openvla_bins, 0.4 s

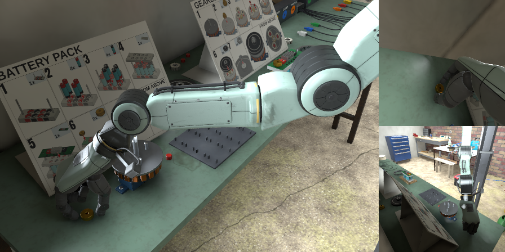R -219 182 802, 1 80 60, -98 12 -14, 20, tips 19 29 149, 20 83 150, 8 53 90, -14 49 80. Base. Camera 642, -1 -80 -60

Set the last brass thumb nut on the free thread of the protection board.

128 128 128 128 128 128 27 128 133 128 129 124 128 128 128 128 128 128 128 128 128 128
